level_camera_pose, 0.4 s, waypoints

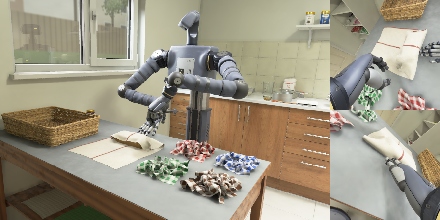R -53 471 1407, -4 100 -6, -57 -7 -82, 29, tips 55 104 75, 27 143 97, 4 153 102, -17 144 97, -40 123 85. L -20 301 1153, 15 96 22, 95 -20 24, 27, tips 15 -26 124, 24 -67 126, 6 -68 126, -10 -40 66, -22 -40 60. Base. Camera 463, 1 21 98, 100 -4 0
R487618602496600494443493418029t500500500i500500500m500500500r500500500l500500500 L495575538515596522595480524027t500500500i500500500m500500500r500500500l500500500 B500500500

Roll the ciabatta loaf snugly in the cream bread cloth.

Rm500501500l500500501 Li500501500m500499500
